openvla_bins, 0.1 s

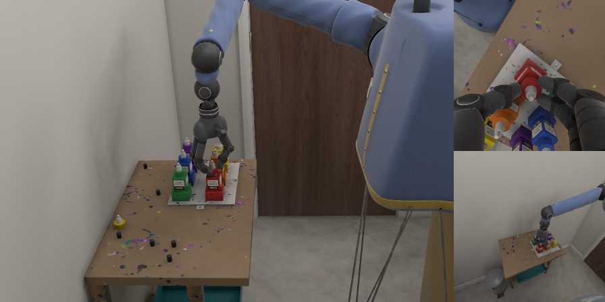R -43 47 1698, 6 88 46, -88 27 -40, 24, tips 0 -24 176, 15 23 177, -15 23 177. Base. Camera 946, -6 -89 -46

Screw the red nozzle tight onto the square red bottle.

128 128 128 128 129 129 15 128 128 128 128 128 128 128 128 128 128 128 128
